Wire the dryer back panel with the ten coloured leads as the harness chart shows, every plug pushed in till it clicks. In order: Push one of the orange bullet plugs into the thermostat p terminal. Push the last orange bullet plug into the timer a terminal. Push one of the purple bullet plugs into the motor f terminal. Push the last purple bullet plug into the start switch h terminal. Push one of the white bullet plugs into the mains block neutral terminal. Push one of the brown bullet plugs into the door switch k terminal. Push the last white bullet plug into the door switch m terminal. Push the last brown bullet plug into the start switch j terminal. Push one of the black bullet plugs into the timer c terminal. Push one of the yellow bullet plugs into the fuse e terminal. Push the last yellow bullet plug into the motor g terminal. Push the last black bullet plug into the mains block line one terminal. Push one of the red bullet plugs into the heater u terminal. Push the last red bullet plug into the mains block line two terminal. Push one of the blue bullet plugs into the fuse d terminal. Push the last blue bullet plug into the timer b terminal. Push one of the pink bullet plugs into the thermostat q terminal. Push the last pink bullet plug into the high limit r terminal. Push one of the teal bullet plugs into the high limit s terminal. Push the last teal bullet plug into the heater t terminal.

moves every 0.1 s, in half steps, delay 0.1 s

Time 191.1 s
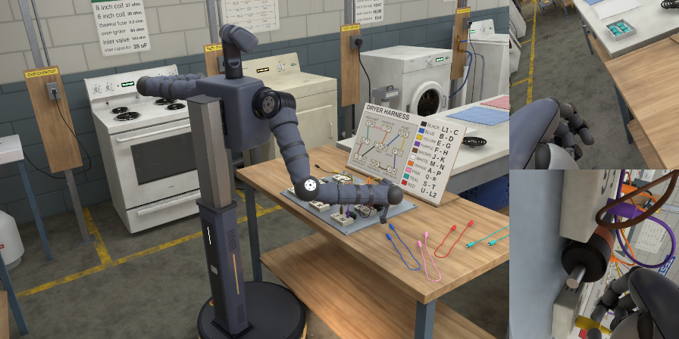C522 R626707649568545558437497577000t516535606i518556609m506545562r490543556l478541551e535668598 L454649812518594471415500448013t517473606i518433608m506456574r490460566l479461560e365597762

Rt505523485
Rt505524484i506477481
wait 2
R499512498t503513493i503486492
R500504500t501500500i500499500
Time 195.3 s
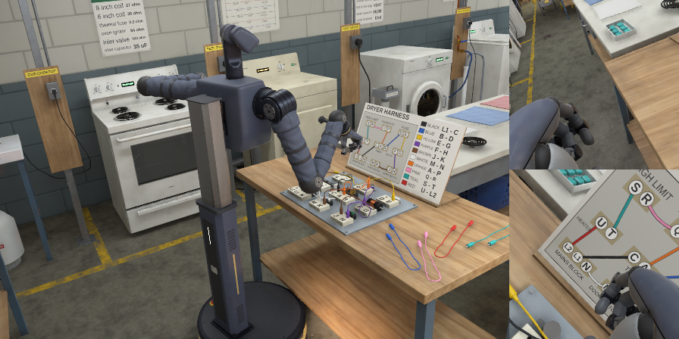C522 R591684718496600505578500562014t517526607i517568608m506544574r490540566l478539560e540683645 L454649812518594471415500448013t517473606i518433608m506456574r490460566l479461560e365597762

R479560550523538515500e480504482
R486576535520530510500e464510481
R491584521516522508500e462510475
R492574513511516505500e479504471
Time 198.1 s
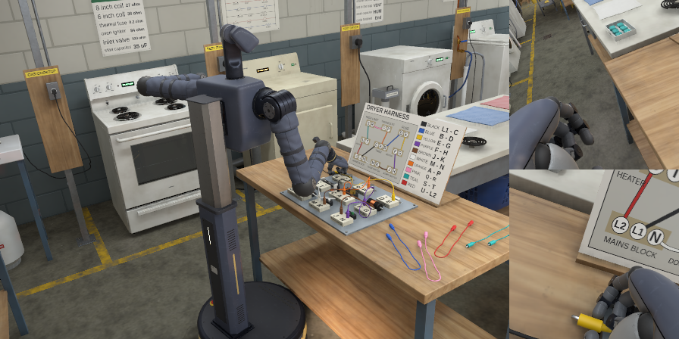C522 R582718740491595529594499533004t518532607i519559608m506544574r490540566l478539560e535685642 L454649812518594471415500448013t517473606i518433608m506456574r490460566l479461560e365597762

Rt500503500i500495500
Rt500501499i500498499
Rt501505497i501494497m500500498r500500498l501501498
Rt501509495i502491495m500500497r500500497
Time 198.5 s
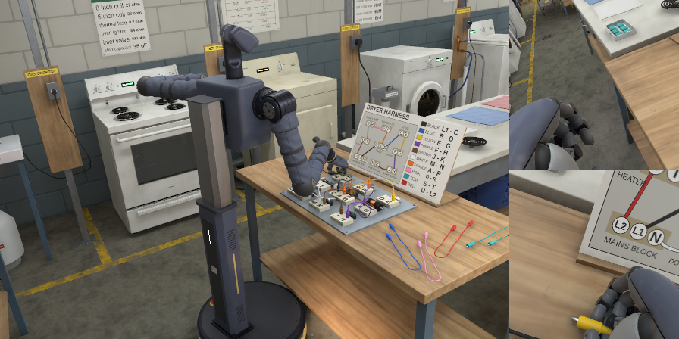C522 R582718740491595529594499533002t517533607i518557608m506544574r490540566l478539560e535685642 L454649812518594471415500448013t517473606i518433608m506456574r490460566l479461560e365597762

Rm500500497l501501497
Rt501509496m500500497r500500497
Rm500500497r500500497l500500498
Rm500500497l500500498
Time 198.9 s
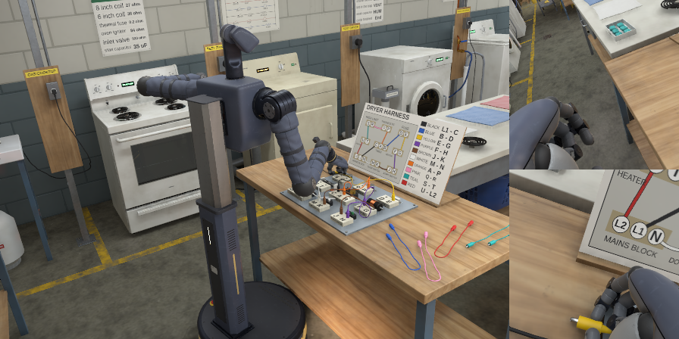C522 R582718740491595529594499533001t518534606i519556608m507544571r490540563l479540557e535685642 L454649812518594471415500448013t517473606i518433608m506456574r490460566l479461560e365597762

Rm500500497r500500497l500500498
R500498500t501511494i502489494m500500497l500501498
R500478500497496500500t502518489i503483489m500500497r500501497l500501498
R502450496493490497500t503521488i504481487m500500497l500501498
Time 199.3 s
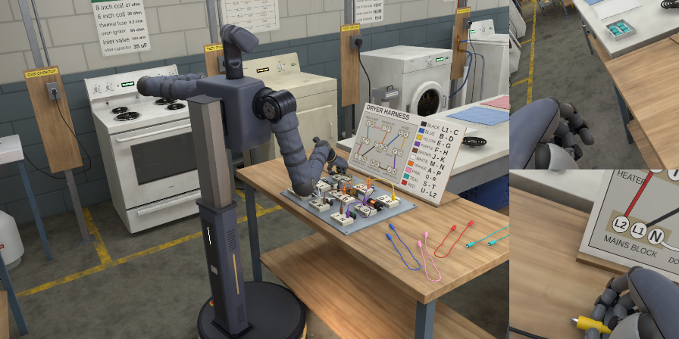C522 R582718740490595529594500533000t518534606i519556608m507544566r490540559l478541554e535684642 L454649812518594471415500448013t517473606i518433608m506456574r490460566l479461560e365597762

R505426476486478495500t502516491i503485490m500500497r500501498l500501498
R508416453480466490500t501512494i502489493m500501498r500501498l500501498
R512416437478460486500t502514492i503486491
R513424429477458485500t502517490i502484489r499501499e573458445
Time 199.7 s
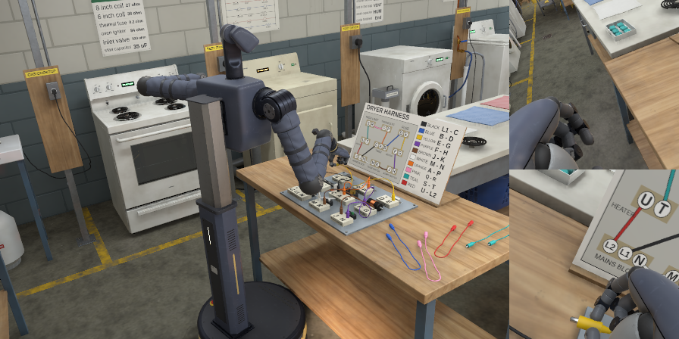C522 R583702732492598516586499550001t517534607i522556608m507545563r490542556l478542551e547680636 L454649812518594471415500448013t517473606i518433608m506456574r490460566l479461560e365597762

R511430426478458484500t503519488i500483488r499501499e569452438
R511432426480458482500t503521486i503481486
R511440426480458480500t504523485i505479485
R509452424482458478500
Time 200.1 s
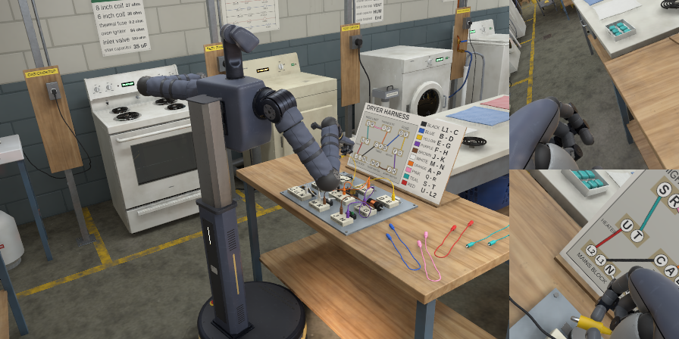C522 R586689718502600501569498572000t517535606i519556608m507545563r490543556l478542551e557672626 L454649811518594471415500448013t517473606i518433608m506456574r490460566l479461560e365597762

R511466423484460477500
R511476423487460475500i505479484
R510488421490460475500t503521486i504481485
R510494421491460477500t503517490i504484489m500501499r500501499l500500499
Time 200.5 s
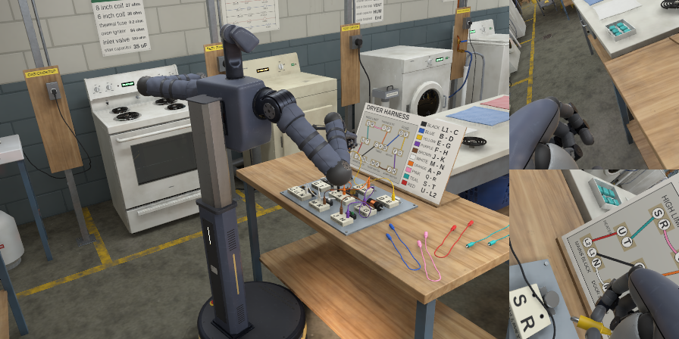C522 R589680699524597492540497592000t517535606i519555608m507545563r490543556l478542551e563652599 L454649812518594471415500448013t517473606i518433608m506456574r490460566l479461560e365597762

R508496435492466479500t502512493i502488492m500501498e498376405
R505498449496472481500t502511494i502490493m500500499e490396431
R506498456498476484500e469436446
R503500453498474484500m500499501r500500501l501500501e441474449
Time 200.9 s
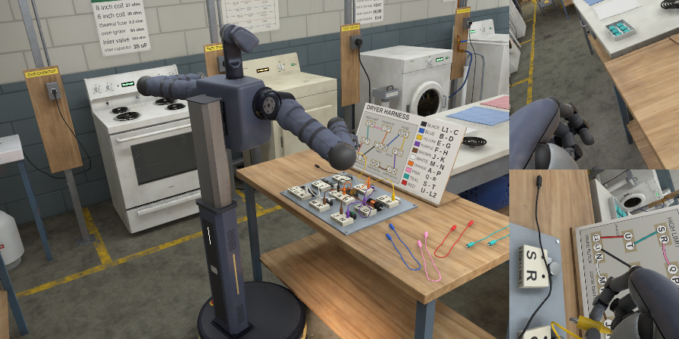C522 R591679685541591496516497599001t517535607i520556608m507546561r490543555l478542550e560631582 L454649811518594471415500448013t517473606i518433608m506456574r490460566l479461560e365597762

R505500445499472481500e417494449
R507500438499472481500t502513493i502488493e406498452
R509500437500472480500t502511494i502490494e409488459
R510502439502470479500e420472464
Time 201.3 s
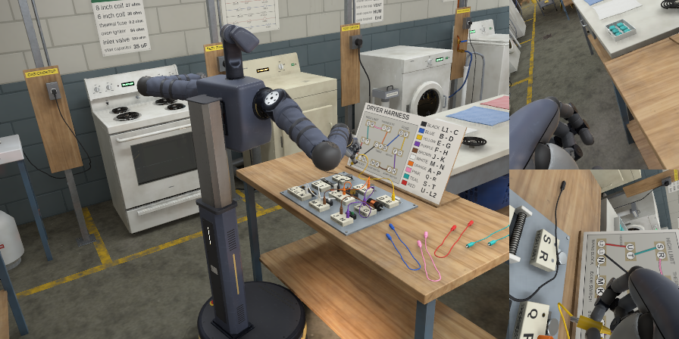C522 R593679674552585506494496600000t517535606i519556608m507545562r490543556l478542551e541629572 L454648811518594471415500448013t517473606i518433608m506456574r490460566l479461560e365597762

R511502440502470479500e427478474
R511504443502474482500t502513493i497489494e431500486
R509506447504476482500t503512494i495491495e428518493
R509508447506474484500e435532502
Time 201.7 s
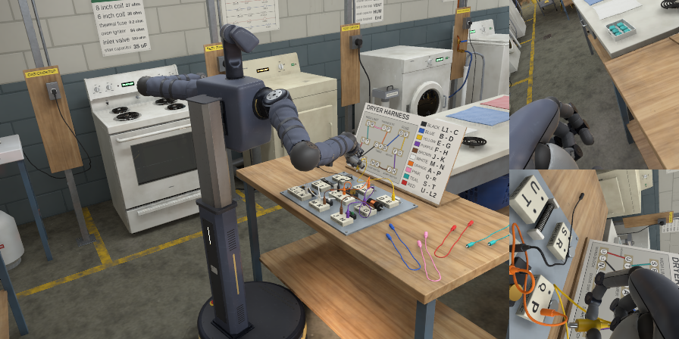C522 R596679662561576520473496596000t516535607i520555608m507545562r490543556l478542551e525628568 L454649812518594471415500448013t517473606i518433608m506456574r490460566l479461560e365597762

R511512440507470483500e431562518
R512516432509466479500t502513492i502488492e431588535
R513524426512462476500t503516491i503486491e452596547
R514532423515458477500t503518489i503484489e483590552
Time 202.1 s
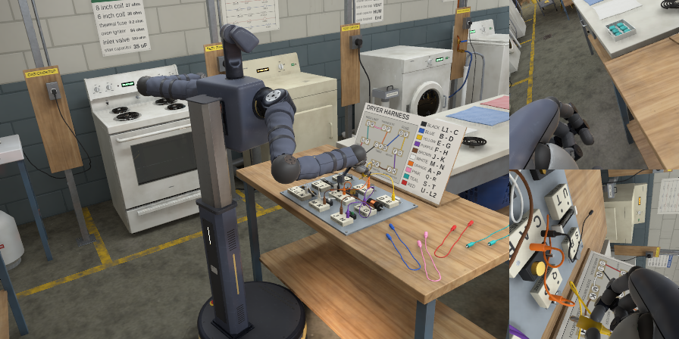C522 R598681648565565539451496587000t517535607i520555608m507545562r490543556l478542551e511644575 L454649811518594471415500448013t517473606i518433608m506456574r490460566l479461560e365597762

R512548435518460480500t503520487i502482487e510580552
R511566450516464484500t504522486i505481486e532558541
R507570473511472487500t504522485i505480484e539536526
R505560489507482493500t503522485e533522518
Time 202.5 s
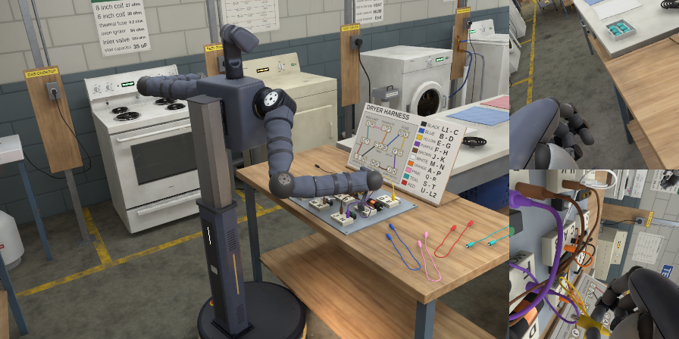C522 R600692636559549564429494570000t518535606i519555608m507545562r490543556l478542551e515658584 L454649811518594471415500448013t517473606i518433608m506456574r490460566l479461560e365597762

R500542497502490496500e520512510
hold
Rt502518489i504483488r500500499
Rt501513493i503487492m500501499r500501498l500500499
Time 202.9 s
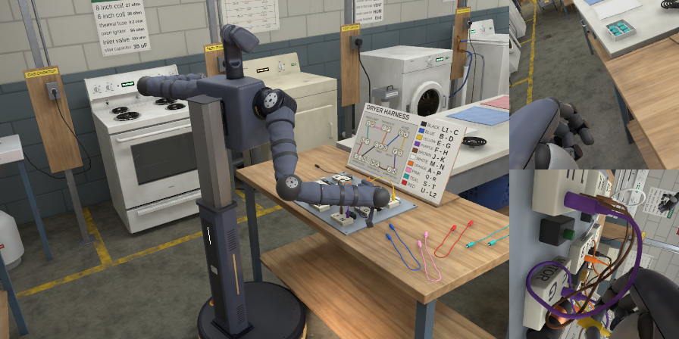C522 R600699636556545569424495565000t518536606i519556608m507545562r490543556l478542551e518659585 L454649812518594471415500448013t517473606i518433608m506456574r490460566l479461560e365597762

Rt501510495i502490494r500501499
R500484500
R500458500m500500501r500500501
R500442500
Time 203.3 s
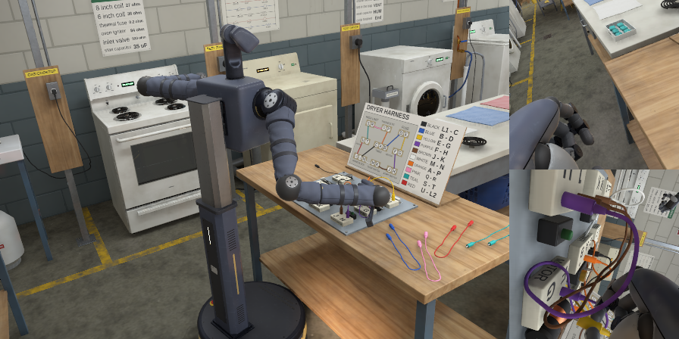C522 R600697636556546569424495565001t518535606i519556608m507546561r490544555l478542550e517658584 L454649811518594471415500448013t517473606i518433608m506456574r490460566l479461560e365597762

R498438501
R500452500e498484487
R500480500e500490493
Re502498499
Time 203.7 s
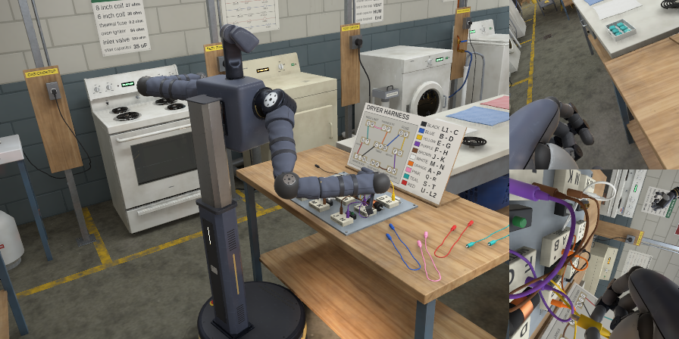C522 R600685635556546569424495565001t518535606i519556608m507546562r490544556l478542550e517655582 L454649812518594471415500448013t517473606i518433608m506456574r490460566l479461560e365597762

hold
hold
R500498500502500499500
hold
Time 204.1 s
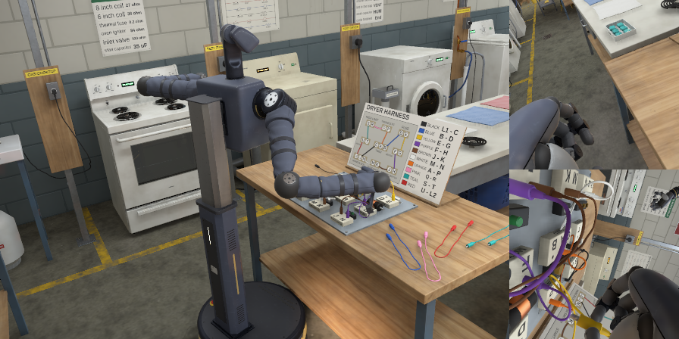C522 R600685636556546569424495565001t518535606i519556608m507546562r490544556l478542550e516655582 L454649811518594471415500448013t517473606i518433608m506456574r490460566l479461560e365597762

R500500500
hold
hold
hold
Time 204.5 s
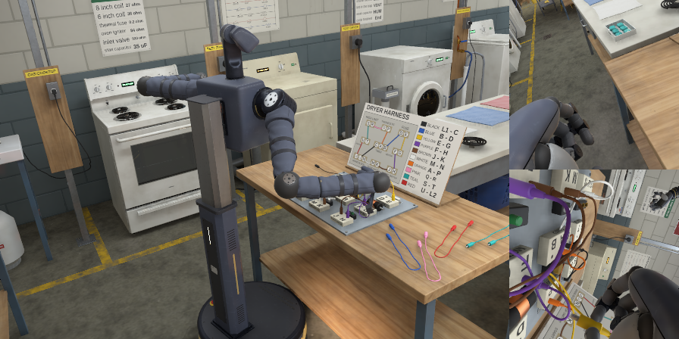C522 R600685636556545569424495565001t518535606i519556608m507546562r490544556l478542550e516655582 L454649811518594471415500448013t517473606i518433608m506456574r490460566l479461560e365597762

R501508502
R502516503t500511494i502489493l501500501
R502520503499500498500
R502522503
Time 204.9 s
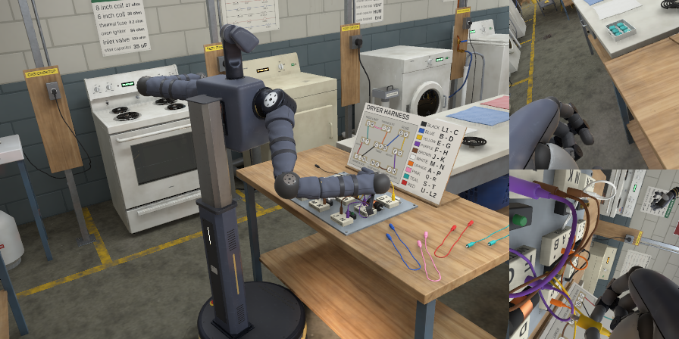C522 R601688636556545569424495565001t517535607i522556609m507546562r490544556l478542550e517657583 L454649811518594471415500448013t517473606i518433608m506456574r490460566l479461560e365597762

R502520503499500498500
R502520503499500498500t503512493i497491494
R502520503499500498500
R504520502
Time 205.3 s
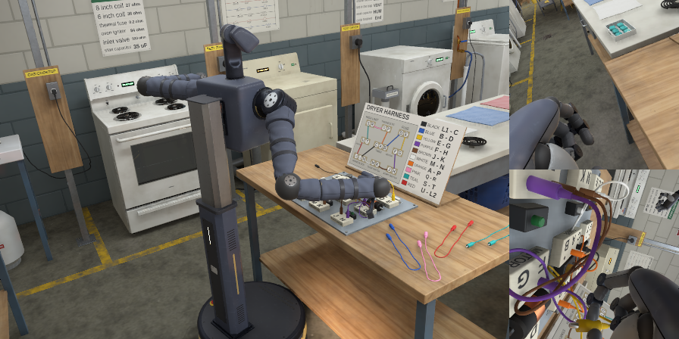C522 R601692637557545569424497565000t515535606i525554607m507546562r490544556l478542551e517658584 L454649811518594471415500448013t517473606i518433608m506456574r490460566l479461560e365597762

R504520502497500500500
R502520503498500497500t505512493i496491494
R502518503
R502518503e503500500
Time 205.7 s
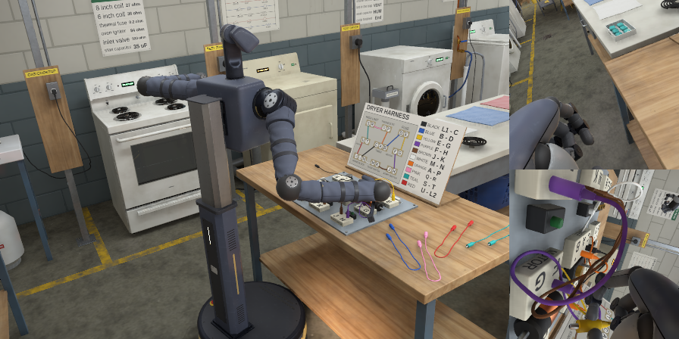C522 R602697637558545568424498565000t515535606i526554607m507546562r490544556l478542551e518660586 L454649811518594471415500448013t517473606i518433608m506456574r490460566l479461560e365597762

R502520503497500500500
R501520502t503512494i495491495
R501520502499500498500
R501520502
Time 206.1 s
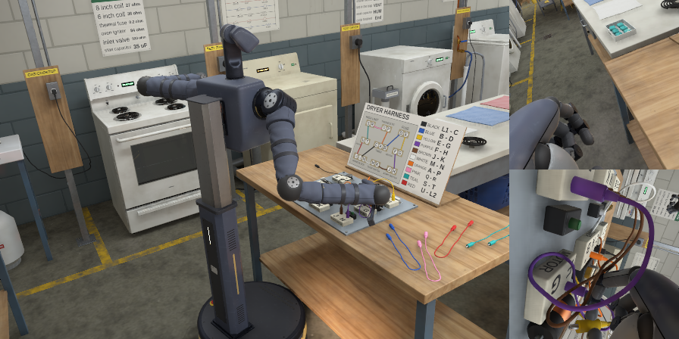C522 R602701638558545568424500565000t515535606i526554607m507546562r490544556l478542551e519660586 L454649811518594471415500448013t517473606i518433608m506456574r490460566l479461560e365597762

R500518500
R496516495
R491510491
R486504488
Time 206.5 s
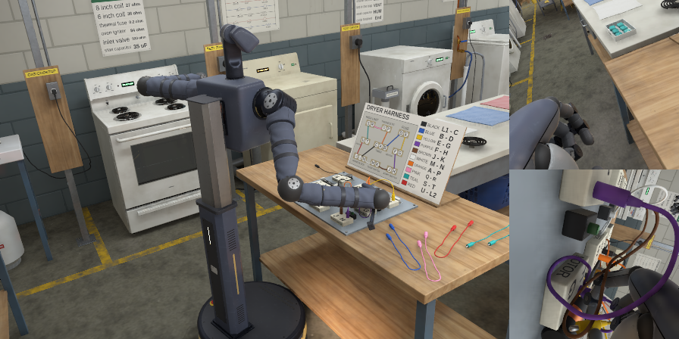C522 R602705638558545568424500565000t515535607i526553608m507546562r490544556l478542551e519661587 L454649812518594471415500448013t517473606i518433608m506456574r490460566l479461560e365597762

R484500484e482502503
R485500486e483508507
R486500488e484510509
R488500487e486508508
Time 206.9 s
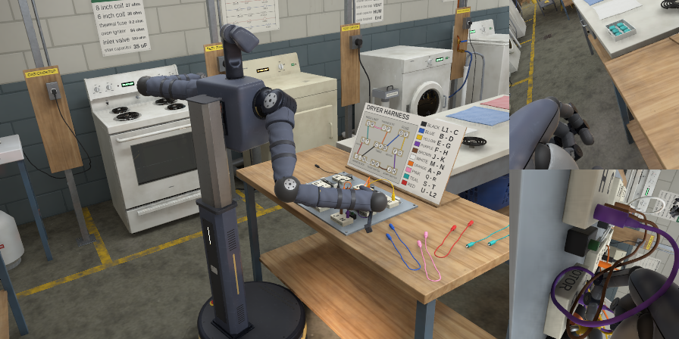C522 R599705634558545568424500565000t515535607i526553608m507546562r490544556l478542551e515663588 L454649811518594471415500448013t517473606i518433608m506456574r490460566l479461560e365597762

R494498492
R500496500
R507496507
R512498513
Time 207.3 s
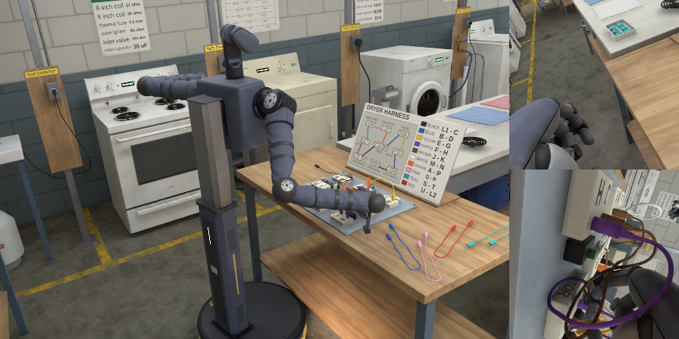C522 R597705633558545568424500565000t515535607i526553608m507546562r490544556l478542551e514663589 L454649811518594471415500448013t517473606i518433608m506456574r490460566l479461560e365597762

R515500514
R514500512
R509500509
R502502503
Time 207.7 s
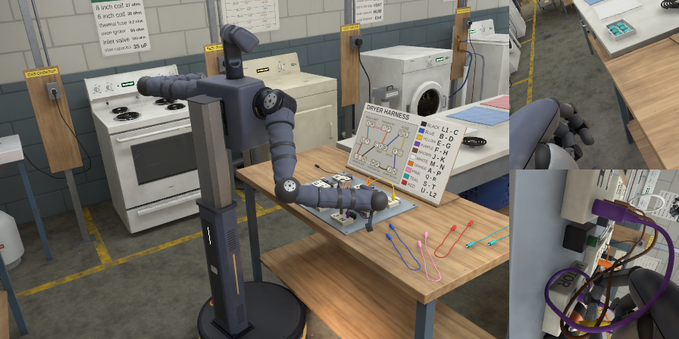C522 R601704636558545568424500565000t515535607i526553608m507546562r490544556l478542551e517664590 L454649812518594471415500448013t517473606i518433608m506456574r490460566l479461560e365597762

R498506501
R498508501
R500508500
R502506499
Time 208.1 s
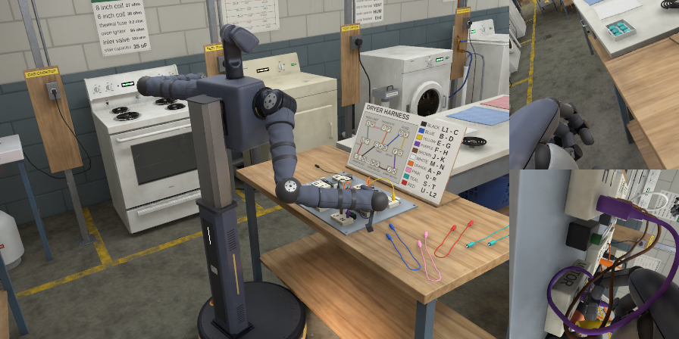C522 R601706637558545568424500565000t515535607i526553608m507546562r490544556l478542551e517664590 L454649811518594471415500448013t517473606i518433608m506456574r490460566l479461560e365597762

hold
hold
hold
R498502497
R496502495
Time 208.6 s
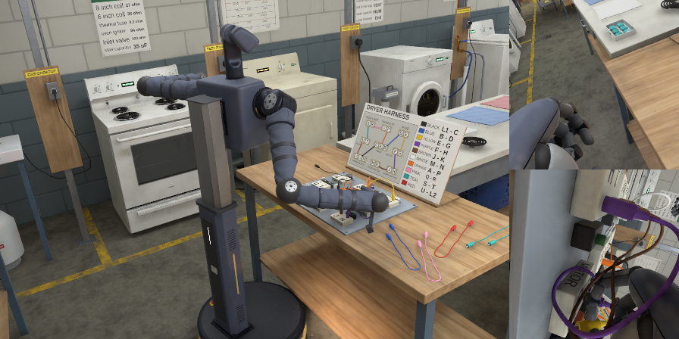C522 R601706636558545568424500565000t515535607i526553608m507546562r490544556l478542551e517664590 L454649811518594471415500448013t517473606i518433608m506456574r490460566l479461560e365597762

R495504496
R495504496
R496506495e496508508
R499506496t505515491i495489493r500499500e498510511
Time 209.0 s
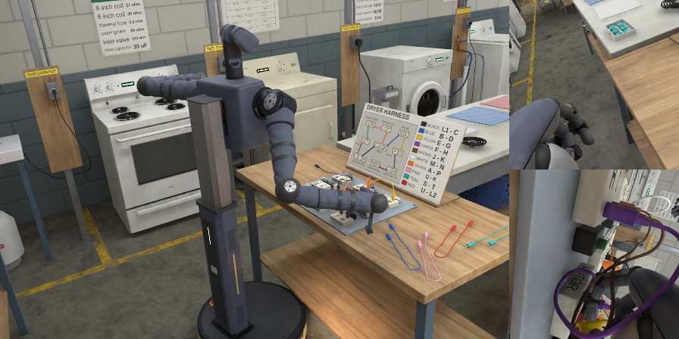C522 R600707635558545568424500565000t513536606i526553607m507546562r490544556l478542551e517665591 L454649812518594471415500448013t517473606i518433608m506456574r490460566l479461560e365597762

R502506499t506517490i495487492e499510513
R501506502t507519488i497484489e499510513
R500510500t509521486i502480485e499512513
R502512499t509524484i503477482e502514516
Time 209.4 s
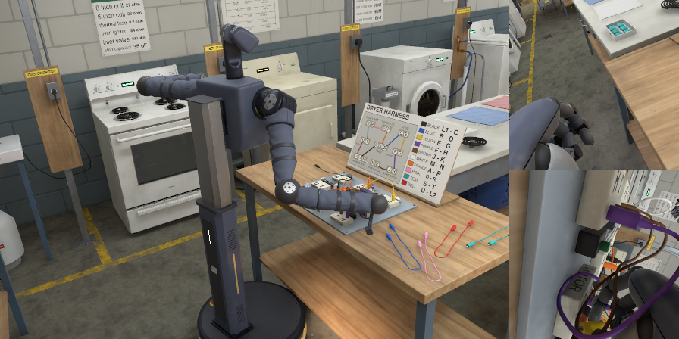C522 R600708635558545568424500565000t511537606i520555609m507546562r490543556l478542551e517667593 L454649811518594471415500448013t517473606i518433608m506456574r490460566l479461560e365597762

R502512499i504477481e501516519
R502514499t511524484e500516520
R503514498e501516522
R503512498e504516522
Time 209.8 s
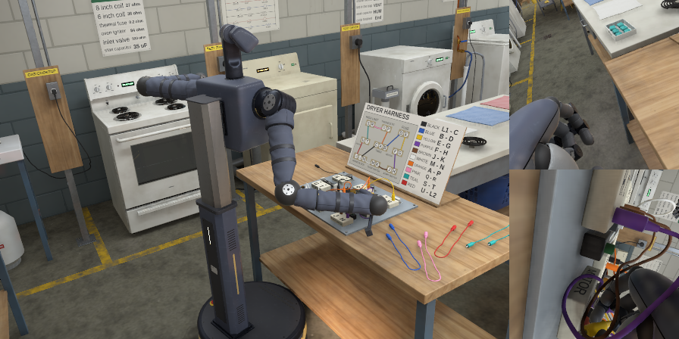C522 R600709635558545568424500565000t507538604i520553608m507546562r490543556l478542551e517670597 L454649812518594471415500448013t517473606i518433608m506456574r490460566l479461560e365597762

R501508502
R501506502i505478482
hold
hold
